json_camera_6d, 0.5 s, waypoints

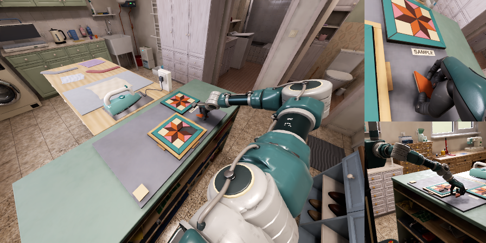R 133 -33 811, 1 72 69, -17 -68 71, 17, tips 17 24 107, 17 68 108, 7 44 66, -10 40 59, -21 39 54. Base. Head -48 44. Camera 574, 0 -72 -70
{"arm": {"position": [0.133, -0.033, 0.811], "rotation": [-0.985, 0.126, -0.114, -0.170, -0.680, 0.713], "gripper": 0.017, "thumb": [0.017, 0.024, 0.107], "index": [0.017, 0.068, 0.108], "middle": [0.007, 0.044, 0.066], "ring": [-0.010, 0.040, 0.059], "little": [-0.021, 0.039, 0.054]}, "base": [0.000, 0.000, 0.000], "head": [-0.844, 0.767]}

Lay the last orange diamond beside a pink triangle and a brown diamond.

{"arm": {"position": [0.076, -0.010, 0.762], "rotation": [-0.869, 0.351, -0.348, -0.494, -0.599, 0.630], "gripper": 0.002, "thumb": [0.017, 0.029, 0.104], "index": [0.018, 0.060, 0.105], "middle": [0.007, 0.045, 0.063], "ring": [-0.010, 0.041, 0.057], "little": [-0.022, 0.041, 0.051]}, "base": [0.000, 0.000, 0.000], "head": [-0.843, 0.767]}
